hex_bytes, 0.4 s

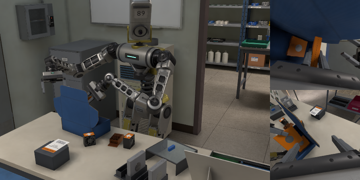R -476 558 1630, 23 68 -69, -94 -3 -34, 110. L -300 614 1587, -75 66 -5, -61 -66 44, 21. Base. Camera 791, 0 32 95, 100 1 0

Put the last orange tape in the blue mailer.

7ED7FC80D8008008000007F382B82E7ED8117E3E1B800800800
